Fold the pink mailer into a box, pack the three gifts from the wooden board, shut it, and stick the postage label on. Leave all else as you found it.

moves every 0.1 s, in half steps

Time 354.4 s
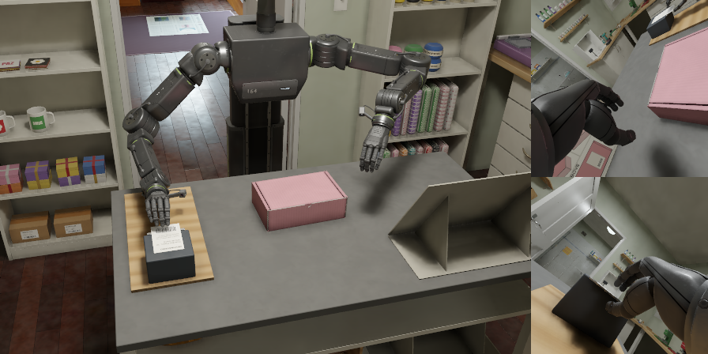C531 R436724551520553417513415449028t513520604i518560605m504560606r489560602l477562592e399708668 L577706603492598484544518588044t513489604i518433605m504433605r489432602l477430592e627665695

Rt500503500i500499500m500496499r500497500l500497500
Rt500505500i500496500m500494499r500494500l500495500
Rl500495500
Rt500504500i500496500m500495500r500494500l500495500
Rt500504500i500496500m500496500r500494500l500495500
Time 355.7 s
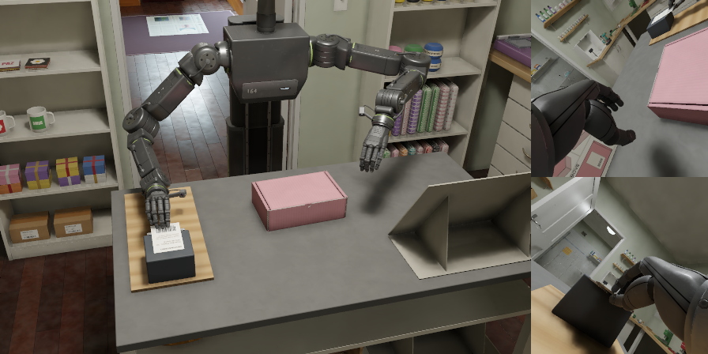C531 R436724551520553417513415449002t513532605i518547605m504545605r489544603l477545592e399708668 L577706603492598484544518588044t513489604i518433605m504433605r489432602l477430592e627665695

Ri500495500m500501500
Rt500506498i500499499m500499499r500498499l500498500
Rt501512497i500498499m500497499
Rt502517494i499495497m500495498r501497499l500498500
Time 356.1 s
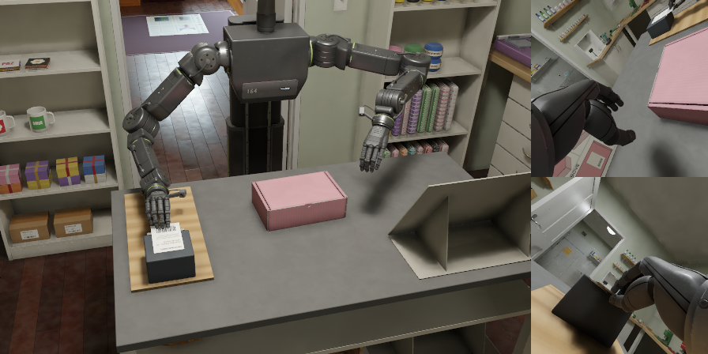C531 R436724551520553417513415449000t512533604i518545605m503545605r489543603l477543592e399707668 L577706603492598484544518588044t513489604i518433605m504433605r489432602l477430592e627665695

Ri499493497
Rt502514495m500494497r501495498
Rt502513495
hold
R500500502502500498500m501494497
hold
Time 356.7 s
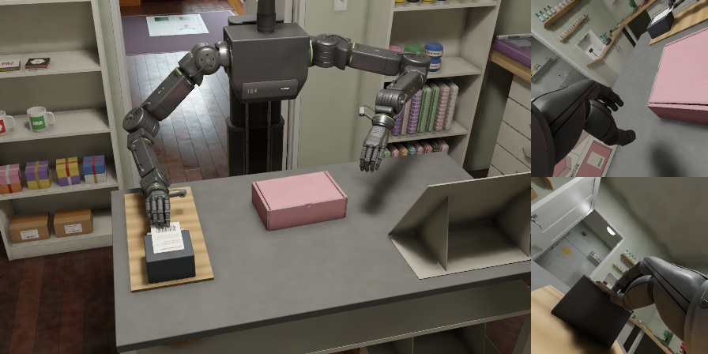C531 R436724551520553417513415449000t512534604i517545605m503545605r489543603l477542592e399707668 L577706603492598484544518588044t513489604i518433605m504433605r489432602l477430592e627665695

hold
hold
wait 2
R498496506
R499492508
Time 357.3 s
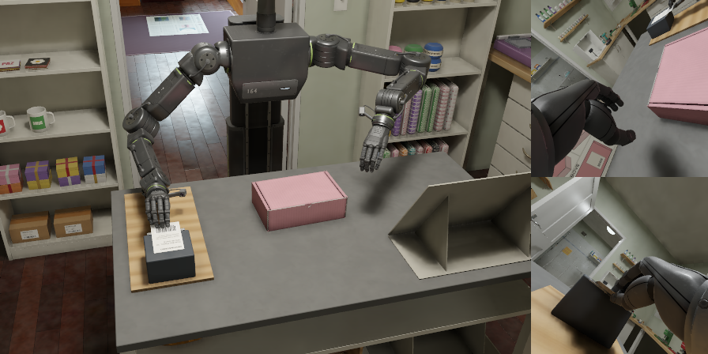C531 R436724551520553417513415449000t513534604i517545605m503545605r489543603l477542592e399708668 L577706603492598484544518588044t513489604i518433605m504433605r489432602l477430592e627665695

R497486512
R497478514
R495470518
R497464516
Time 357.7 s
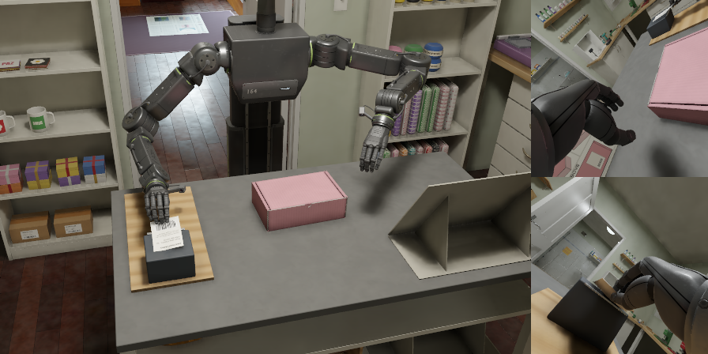C531 R435721553520553418513415449000t513535604i517545605m504543604r490540602l477542592e398708670 L577706603492598484544518588044t513489604i518433605m504433605r489432602l477430592e627665695

R499452510
R498440506t500511496i500493497
R502428500
R506420498
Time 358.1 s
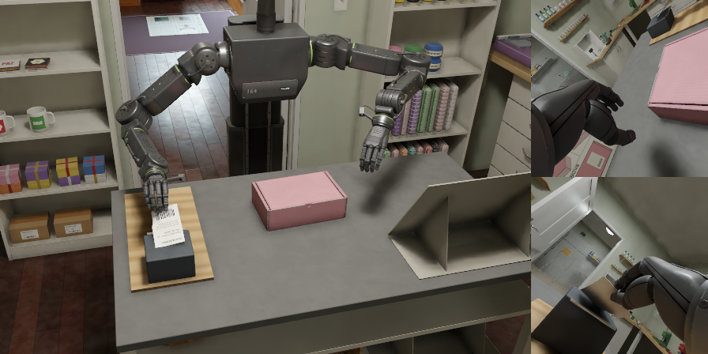C531 R435712554520553418513415448000t513536604i518545605m504543605r490539601l477542592e393700670 L577706603492598484544518588044t513489604i518433605m504433605r489432602l477430592e627665695

R529418512 L494500502502508498500
R557428531500498502500 L488500501504516496500
R585452553502498502500 L484502499504520496500
R606476564 L484502499504522496500
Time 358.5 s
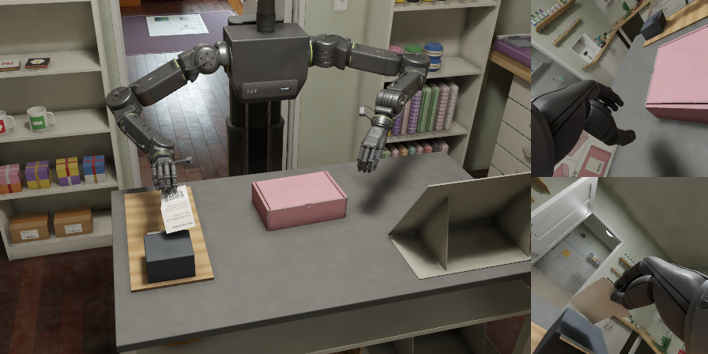C531 R443699558520553418513415449000t513536604i518545605m503543605r490539601l477542592e387688666 L575706603493599487550515585044t513489604i518433605m504433605r489432602l477430592e627665693

R618492569504496500500 L484502499504522496500
R622498568 L482502501504524496500e492494479
R622500568 L482500501504524496500
R622500568502496502500 L482500499506524496500
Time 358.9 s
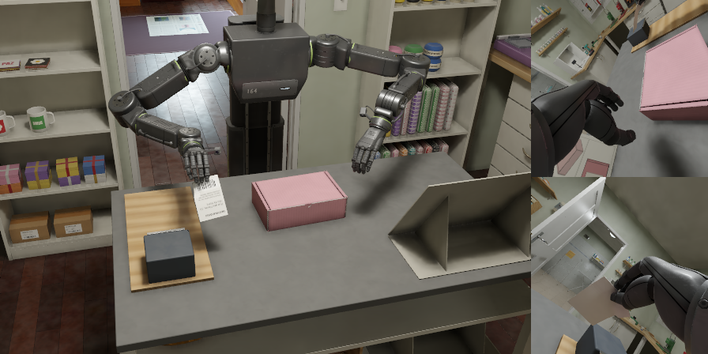C531 R464699569521555419514416447000t513536604i518545605m503543605r490539601l477542592e391692662 L573707602493599490562512578044t513489604i518433605m504433605r489432602l477430592e625665690

R622500568502496502500 L482502499506524496500
R622500568e572570470 L484502499504522496500
R622500568502496500500e584574471 L484502501504522496500
R622498570504496500500e594574472 L484500501503522494500
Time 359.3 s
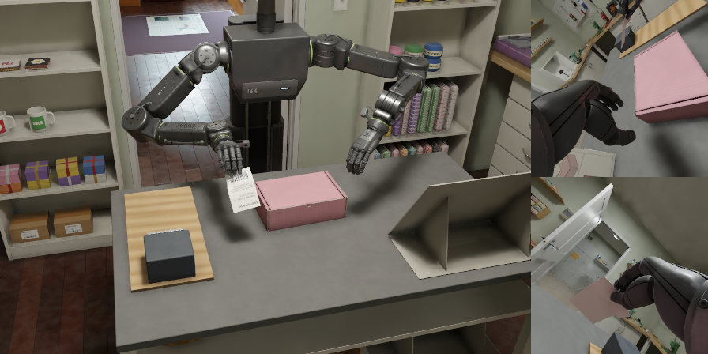C531 R486699580522556420515417446000t513536604i518545605m503543605r490539601l477542592e403704657 L570707602495600494572508568044t513489604i518433605m504433605r489432602l477430592e623665686

R622500570 L482500499505524494500
R622500570 L482500499506524496500
R622500568502496500500e624568494 L480502500504524496500
R622500568502496502500e636576521 L482502499504522496500
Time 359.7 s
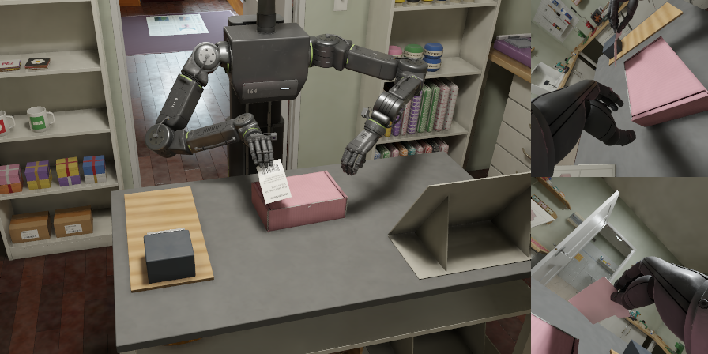C531 R507699592523557421516418445000t513536604i518545605m503543605r490539601l477542592e422716653 L567708602498600497582504557044t513489604i518433605m504433605r489432602l477430592e621665681

R620500570e649580550 L482502499504522496500
R614500567502498500500e648572570 L482500501504522496500
R578498548502498500500e605548558 L486500501
L492500501502508498500
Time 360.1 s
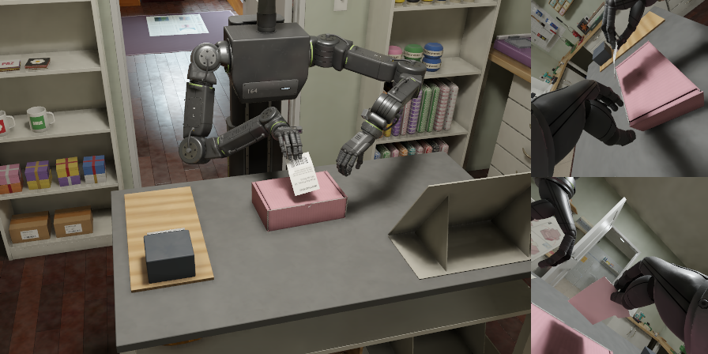C531 R527699603523559422518419444000t513536604i518545605m503543605r490539601l477542592e446728663 L564708602500600499588501547044t513489604i518433605m504433605r489432602l477430592e618666677

hold
L496498500
R496500500 L496498502
hold
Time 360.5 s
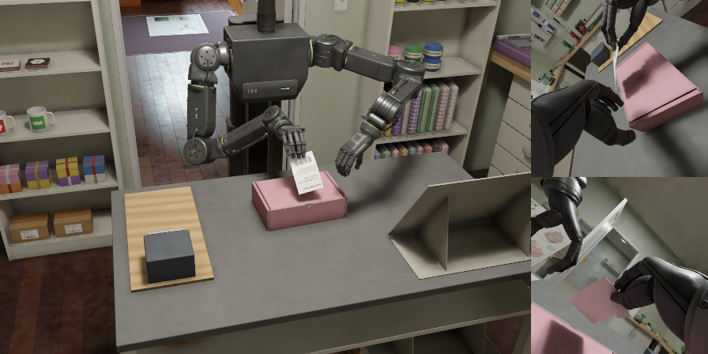C531 R528699603524559423518419444000t513536604i518545605m503543605r490539601l477542592e448729664 L564708601500600500589500546044t513489604i518433605m504433605r489432602l477430592e618666677

hold
R498500502
hold
R496502500
hold
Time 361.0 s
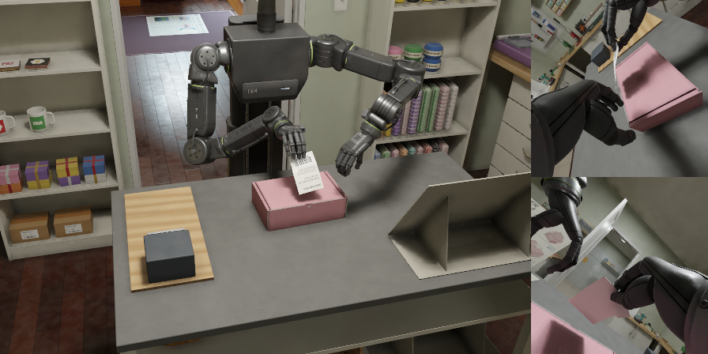C531 R528700603524559423518419444000t513536604i518545605m503543605r490539601l477542592e448729664 L564708602500600500589500546044t513489604i518433605m504433605r489432602l477430592e618666677

hold
R498498502t499510497i499492497
hold
R500512502 L488502497
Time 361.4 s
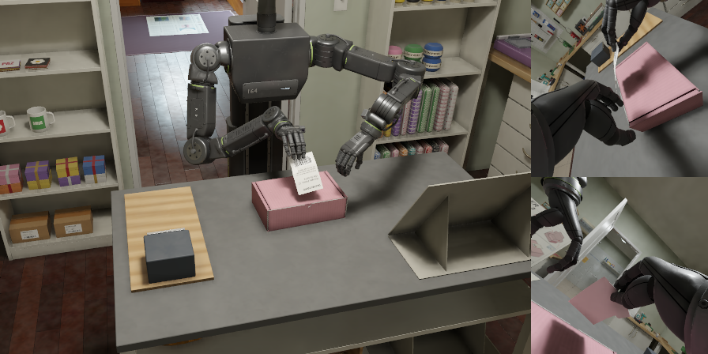C531 R528700603524559423518419444000t513536604i518545605m503543605r490539601l477542592e448729664 L564708602500600500589500546044t513489604i518433605m504433605r489432602l477430592e618666677

R502538504 L471508488
R501554512500500498500 L454512482500502500500
R494552525 L446516478500504500500
R489544533 L444516478
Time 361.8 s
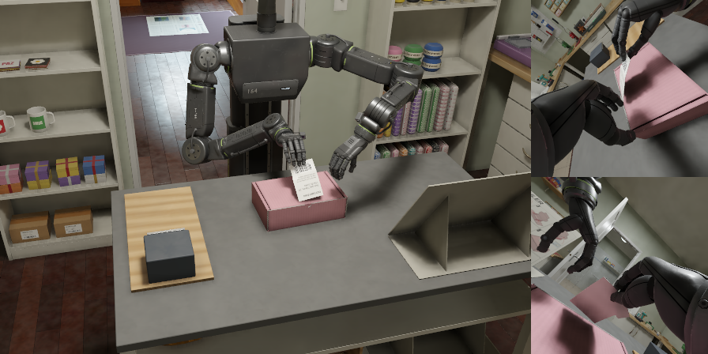C531 R529707605524559423517419444000t512536604i518545605m503544605r490539601l477542592e446731668 L558710599500600500589500545044t513489604i518433605m504433605r489432602l477430592e615667672

R487540537 L444516478498504500500
R489540533 L446516478498504498500
R490542529 L446516476e463504461
R490542523 L444516476500504500500e461506463
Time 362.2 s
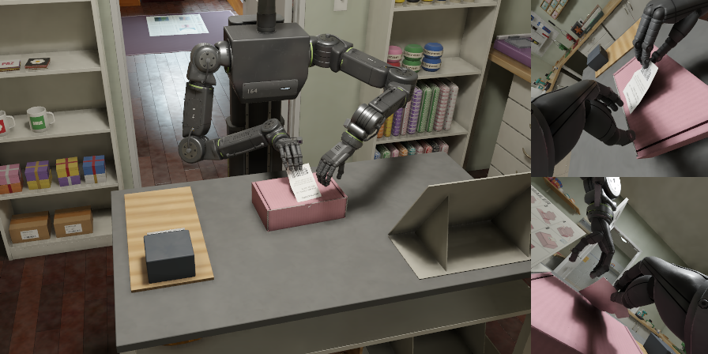C531 R527714611524558423517419444000t512536604i518545605m503544605r490539601l477542592e442732674 L549714595500600500590500543044t513489604i518433605m504433605r489432602l477430592e609668666

R491540519 L444516476e459508463
R493536517 L444516478498504500500e459508465
R495532512 L446516478498504500500
R497526508 L453524492
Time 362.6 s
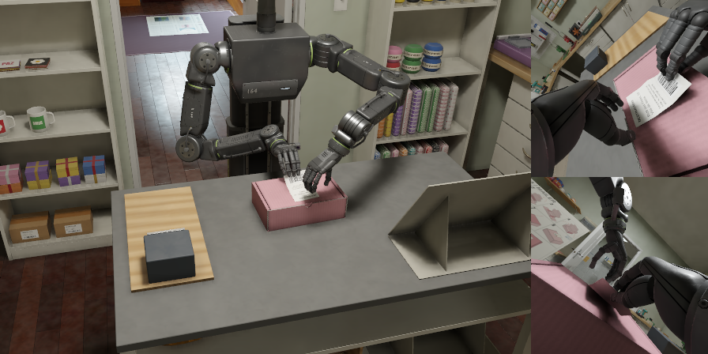C531 R526721613524558422517419444000t513535604i518545605m503544605r490539601l477542592e439733677 L539717590500600500591500541044t513489604i518433605m504433605r489432602l477430592e602669660

L465536515
Rt500511495 L478544528
L490542527
L495532516
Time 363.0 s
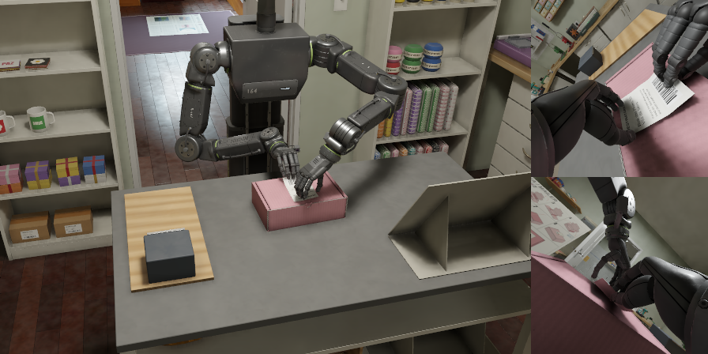C531 R526723614524558423517419444000t513535604i518544605m504543604r490540601l477542592e439733678 L535724593500600500592500540044t513489604i518433605m504433605r489432602l477430592e601673660

hold
L498498504
L497482508
L494478521
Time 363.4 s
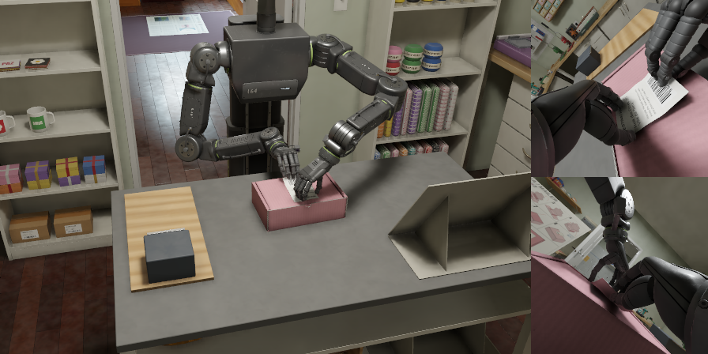C531 R526723614524559423517419444000t513535604i518544605m504543604r490540601l477542592e439733678 L534725594500600500592500540044t513489604i518433605m504433605r489432602l477430592e601674660

L487484537
Rm500498499 L487498539e515492511
L490514529
L495520514
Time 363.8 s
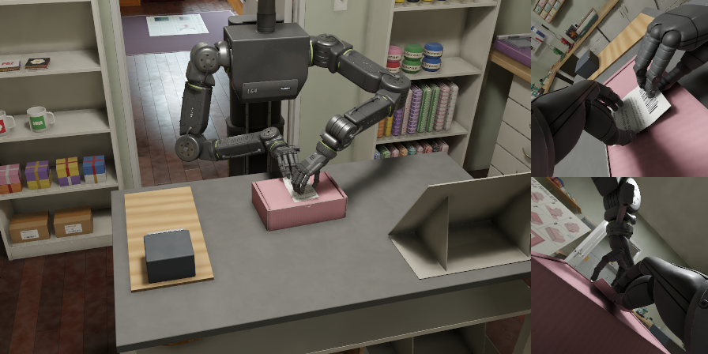C531 R526723614524558423517419444000t513535604i518544605m503543604r490540601l477542592e439733678 L533724600500600499592500540044t513489604i518433605m504433605r489432602l477430592e604672662

hold
hold
Rr501497498
hold
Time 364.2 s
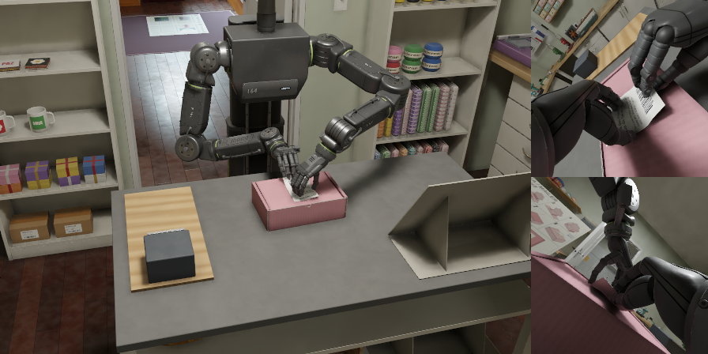C531 R526723614524559423517419444000t513535604i518544605m503543604r490540602l477542592e439733678 L532725600500600499592501540044t513489604i518433605m504433605r489432602l477430592e604673662

hold
Rt500506498i500496498m500499499r500499500 Li499499500
Rt499500500i500499500m500501500r499500500
Rt500499500i500501500r500501500l500501500
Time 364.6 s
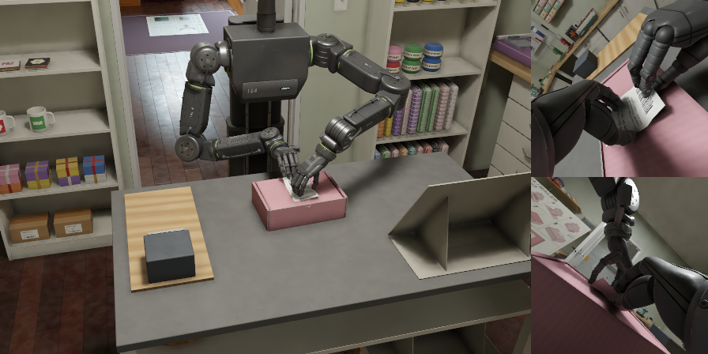C531 R526723614524558423517419444000t513534604i518544605m503543604r490541602l477542592e439733678 L532725600500600499592501540044t513489604i518433605m504433605r489432602l477430592e604673662

Rt500498500i500502500m500502500r500502500l500502500
Rt500498500i500503500m500503500r500503500l500503500 Li500499500
Rt500498500i500504500m500503500r500503500l500504500
Rt500491500i500509501m500509501r500512500l499511500
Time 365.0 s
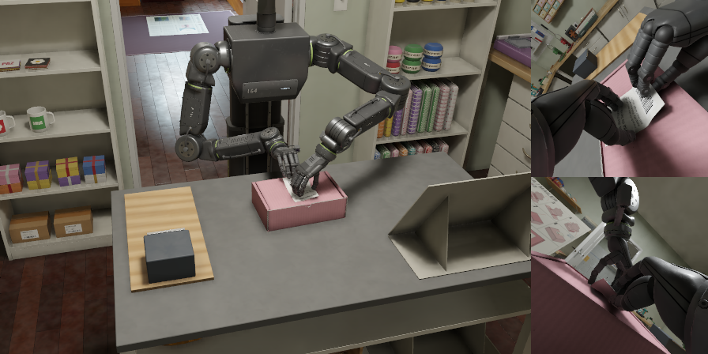C531 R526723614524558423517419444003t512531605i518547605m503546604r490543601l477545592e439733678 L533725600500600500592500540044t513489604i517433605m504433605r489432602l477430592e604673662

Rt500490499i500508500m500509501l500512500 Li500499500
Rt501490499i500506500
Rt501492499m500504500r500505501l500506500
hold
